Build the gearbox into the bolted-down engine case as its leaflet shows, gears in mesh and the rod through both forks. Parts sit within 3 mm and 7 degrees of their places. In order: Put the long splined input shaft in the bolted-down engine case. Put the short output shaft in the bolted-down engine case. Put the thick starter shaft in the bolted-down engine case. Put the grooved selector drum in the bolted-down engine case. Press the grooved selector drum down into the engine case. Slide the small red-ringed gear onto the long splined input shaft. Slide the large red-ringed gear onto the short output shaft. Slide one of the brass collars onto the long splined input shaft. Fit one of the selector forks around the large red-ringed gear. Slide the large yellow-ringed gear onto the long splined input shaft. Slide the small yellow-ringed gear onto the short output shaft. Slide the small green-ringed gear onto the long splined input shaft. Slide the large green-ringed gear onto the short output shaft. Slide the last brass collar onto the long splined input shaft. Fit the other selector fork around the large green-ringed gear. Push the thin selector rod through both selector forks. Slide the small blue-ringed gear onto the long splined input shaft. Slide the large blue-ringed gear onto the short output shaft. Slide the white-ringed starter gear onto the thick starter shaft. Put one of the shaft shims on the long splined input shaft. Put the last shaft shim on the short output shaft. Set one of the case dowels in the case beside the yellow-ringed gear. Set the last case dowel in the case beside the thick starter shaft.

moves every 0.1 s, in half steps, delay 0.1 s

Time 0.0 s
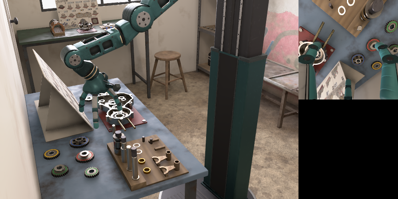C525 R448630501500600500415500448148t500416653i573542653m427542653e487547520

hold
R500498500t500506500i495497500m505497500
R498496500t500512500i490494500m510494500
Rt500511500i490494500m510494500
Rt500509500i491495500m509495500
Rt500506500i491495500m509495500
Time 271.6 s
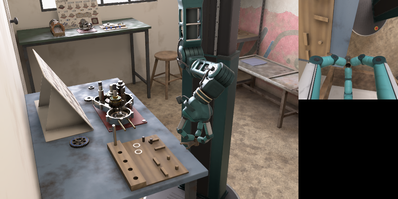C525 R538644474500600500599500513014t500485635i513507636m486508636e536591539

B484499534
R495502497 B492500515
R495502497 B495500496
B492500479
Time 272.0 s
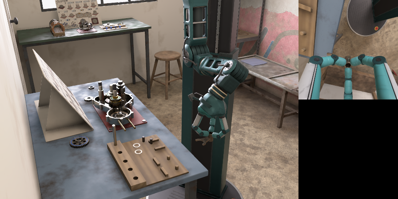C525 R548644479500600500598500522014t500485635i513507636m486508636e542591544

B486500465
B479501452
R501496506 B474501440
B470502432
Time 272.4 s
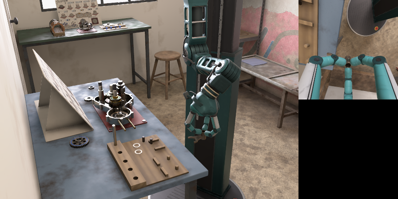C525 R542644485500600500599500511014t500485635i513507636m486508636e543591549

B467502426
Rt500505498i490495493m510494493 B465502422
R500500500 B465502421
B466502422
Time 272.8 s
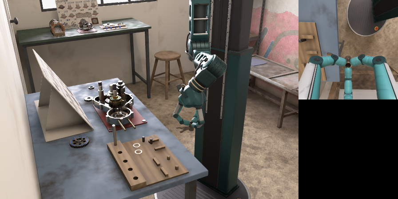C525 R533644500500600500599500490014t500485636i513507636m486508636e548591562

B468502427
B471502435
B476502445
B481501458
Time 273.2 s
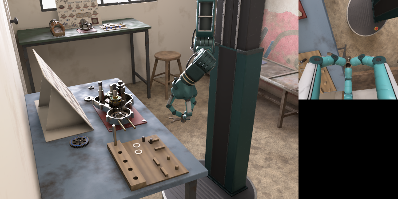C525 R528644515500600500595500470014t500485636i513507636m486508636e555591574

B487501472
R499500496 B493501486
hold
hold
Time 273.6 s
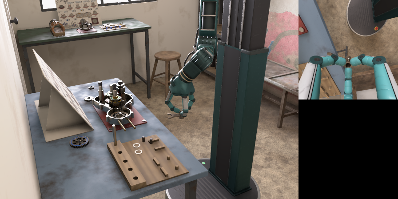C525 R527644521500600500593500463014t500485636i513507636m486508636e559591578

hold
hold
hold
R497484505 B500500500
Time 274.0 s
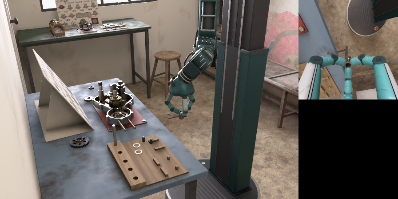C525 R527644520500600500593500463014t500485636i513507636m486508636e559591578

R488468510
R463456529500504500500
R438456548500506500500
R421466564500508500500
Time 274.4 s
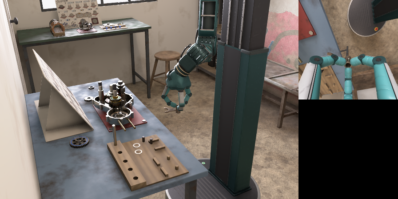C525 R522637524500600500592500462014t500485636i513507636m486508636e559591579

R413478569500508500500
R410488572500508502500
R408490572500506502500
R408492572502506502500
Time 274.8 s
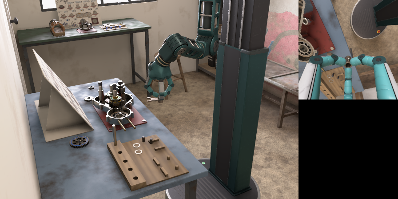C525 R504633539501600499590499457014t500485636i513507636m486508636e559591581

R408492571502508502500
R408492571500508502500
R410492570500508502500
R417494565501506504500
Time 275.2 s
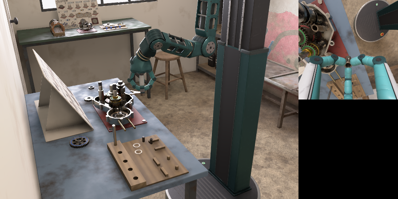C525 R485631553501600499588499452014t500485636i513507636m486508636e555591579

R427498557503506504500
R447506541502504502500
R466512525
R484512511500502502500
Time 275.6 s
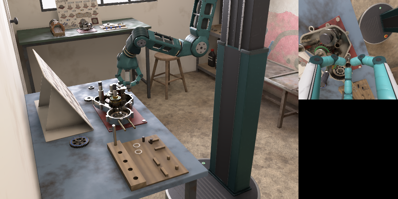C525 R472632564501600500586499449014t500485636i513507636m486508636e547590577

R494508503
R498504500t500505496i490496493
R500502500i490496493
Ri490496493
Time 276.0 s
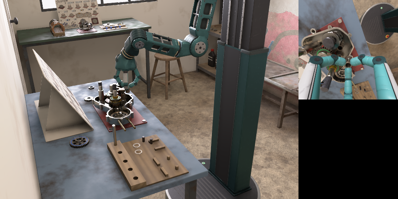C525 R470633565500600500586500448014t500485636i513507636m486508636e546590577

Ri490496493
Rt500505497i490496493
Ri490496493
R500500502500498498500i490496493
R499504504499488494500i490496493
R497508505500480490500i490496493
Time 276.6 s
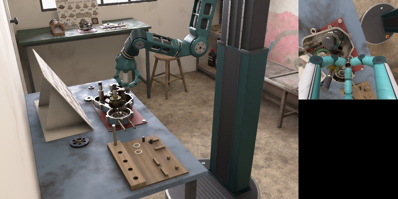C525 R470633565500600500586500449014t500485635i513507636m486508636e546590577

R497512505500480490500i490496493
R497514505500488492500i490496493
R497514505499494496500i490496493
R498512502i490496493
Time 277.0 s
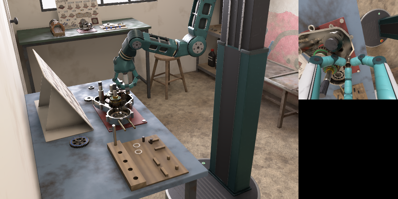C525 R470636566507600500591494459014t500485635i513507636m486508636e544589577

R500506500500498500500i490496493
Ri490496493
Ri489496493
Ri489496493
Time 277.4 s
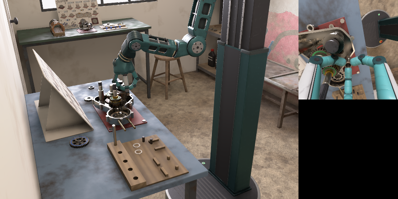C525 R470637566507600500592493461014t500485635i513507636m486508636e544589577

Ri489496493
Ri489496493
Ri489496493
Ri489496493
R498500500i489496493
R492500501i489496493
R488500500i489496493
R484500501i489496493
R484500501i489496493
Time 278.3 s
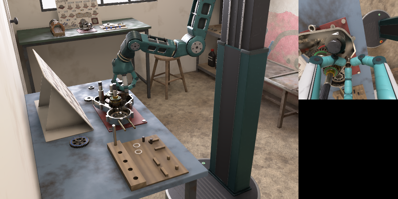C525 R468637566507600500592493461014t500485635i513507636m486508636e543589577

R486498501500498500500i489496493
R490498502500494500500i489496493
R493498505500488500500i489496493
R496498511500484502500i489496493
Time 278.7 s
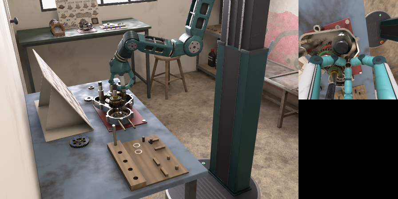C525 R466637566507600500592493463014t500485635i513507636m486508636e541588577

R498500513500480502500i489496493
R499500515500480502500i489496493
R497500515500480502500i489496493
R496500513501482504500i490496493
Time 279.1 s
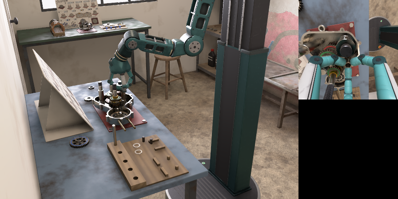C525 R465637569506600501597494475014t500485635i512507636m486508636e542589578

R498500511499482504500i490496493
R498500509498484502500i490496493
R499500506498490502500i490496493m511494492
R500502502i490496493
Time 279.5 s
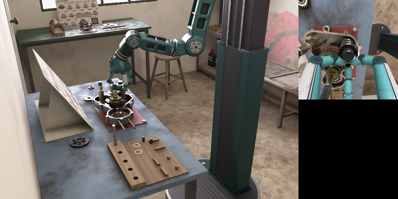C525 R464637571504600502599496488014t500485635i512507636m486508636e543589579

R500502502500498502500i490496493
Ri490496493
Ri490496493
R500500500i490496493
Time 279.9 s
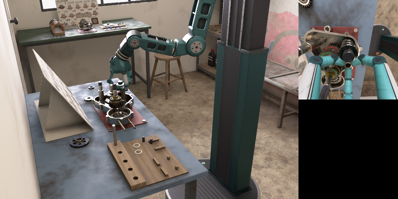C525 R464637571503600502599497490014t500485635i512507636m486508636e544589579

Ri490496493
Ri490496493
Rt500504498i492497495m508495494
Rt500501499i497499498m503498498
Rt500499500i501500500m499500500
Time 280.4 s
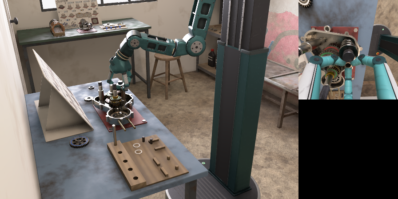C525 R464637571503600502599497490014t500485635i512507636m486508636e544589579

Rt500499500
Rt500498500i502501500m499501500
Rt500497500i502501500m498501500
Ri502501500
Rt500498500i502501500
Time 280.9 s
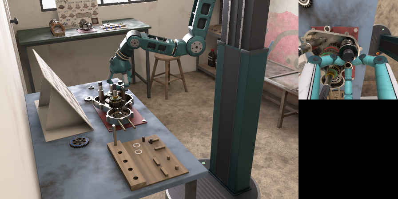C525 R464637571503600502599497490019t500482636i514508636m484509636e544589579

R500498500
R500482500t500499500
R500462498
R499438486
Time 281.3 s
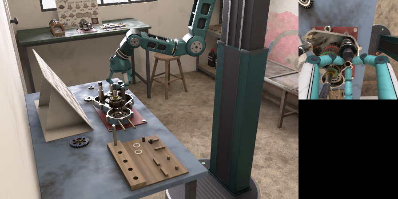C525 R464635571503600502599497490022t500480636i516509636m483510636e544589579

R500424467i501501500
R498430435
R497450407498500500500t500500501
R498472391
